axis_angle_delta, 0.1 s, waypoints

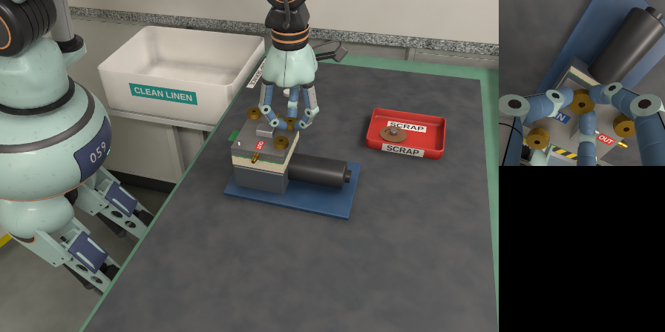R 489 -17 133, 0 -1 -100, -3 -100 1, 19, tips 0 -18 146, 16 7 146, -10 13 145. Base. Camera 595 -674 603, -21 73 -66, 97 23 -6

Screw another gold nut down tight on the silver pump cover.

position: 0.0 0.1 0.1; rotation: 0.01 0.00 -1.00 38.1; gripper: 0.3; thumb: 0.0 1.9 -0.9; index: -2.7 -0.6 -1.5; middle: 1.2 -2.4 -1.3
base: 0.0 0.0 0.0
